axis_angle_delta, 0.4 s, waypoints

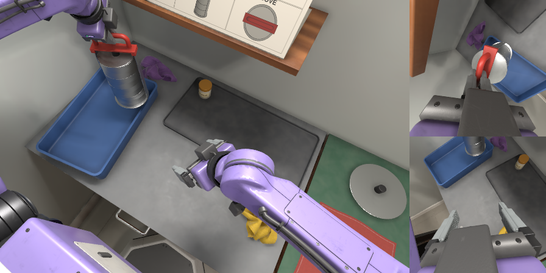R 395 36 265, 17 59 -79, 96 -28 0, 94. L 527 396 345, 36 24 -90, -79 -45 -43, 11. Base. Camera 219 -79 798, 40 22 -89, 55 -84 4

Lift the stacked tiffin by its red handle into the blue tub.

right position: -0.1 -0.1 0.0; rotation: 0.61 -0.80 0.00 0.1
left position: 0.0 11.8 -1.2; rotation: 0.02 -0.01 1.00 29.6; gripper: 0.1
base: 0.0 0.0 0.0
